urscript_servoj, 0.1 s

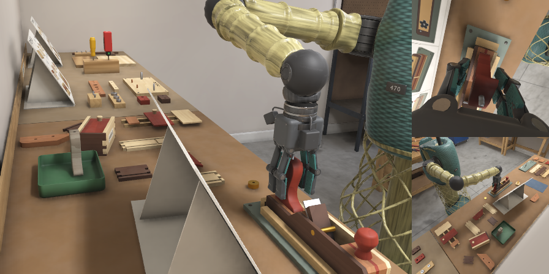R joints 100 15 77 96 -82 -79 0, 708 130 953, 0 0 -100, -98 20 0, 56. Torso joints 646. Base. Camera 1278 673 1324, -52 -79 -34, -84 54 3
servoj([1.7390, 0.2688, 1.3453, 1.6669, -1.4277, -1.3766, -0.0081])
rq_move(128)
set_torso([0.646])
set_base([0.000, 0.000, 0.0000])

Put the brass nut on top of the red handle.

servoj([1.7404, 0.2701, 1.3453, 1.6666, -1.4274, -1.3774, -0.0095])
set_base([0.000, 0.000, -0.0002])
